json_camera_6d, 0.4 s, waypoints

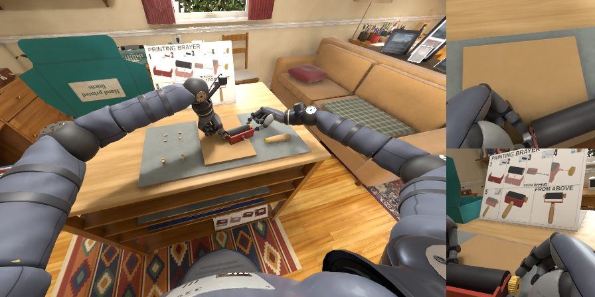R 122 -97 638, -74 56 37, -42 -82 39, 12, tips 15 28 124, 15 66 125, 7 43 72, -10 40 64, -21 39 58. L -1 -55 598, 57 71 42, 43 17 -88, 2, tips 16 -34 124, 16 -58 124, 7 -45 63, -11 -43 56, -22 -42 51. Head -8 49. Camera 463, 0 -67 -75
{"right": {"position": [0.122, -0.097, 0.638], "rotation": [-0.519, -0.135, -0.844, -0.420, -0.820, 0.388], "gripper": 0.012, "thumb": [0.015, 0.028, 0.124], "index": [0.015, 0.066, 0.125], "middle": [0.007, 0.043, 0.072], "ring": [-0.010, 0.040, 0.064], "little": [-0.021, 0.039, 0.058]}, "left": {"position": [-0.001, -0.055, 0.598], "rotation": [0.695, -0.688, 0.211, 0.434, 0.168, -0.885], "gripper": 0.002, "thumb": [0.016, -0.034, 0.124], "index": [0.016, -0.058, 0.124], "middle": [0.007, -0.045, 0.063], "ring": [-0.011, -0.043, 0.056], "little": [-0.022, -0.042, 0.051]}, "head": [-0.144, 0.850]}

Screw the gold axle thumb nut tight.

{"right": {"position": [0.122, -0.097, 0.639], "rotation": [-0.552, -0.204, -0.808, -0.423, -0.767, 0.483], "gripper": 0.000, "thumb": [0.016, 0.045, 0.119], "index": [0.017, 0.052, 0.120], "middle": [0.007, 0.043, 0.072], "ring": [-0.010, 0.040, 0.062], "little": [-0.020, 0.039, 0.056]}, "left": {"position": [0.000, -0.052, 0.599], "rotation": [0.719, -0.676, 0.161, 0.471, 0.303, -0.829], "gripper": 0.000, "thumb": [0.017, -0.049, 0.119], "index": [0.018, -0.044, 0.119], "middle": [0.006, -0.045, 0.064], "ring": [-0.010, -0.043, 0.056], "little": [-0.021, -0.041, 0.052]}, "head": [-0.145, 0.850]}
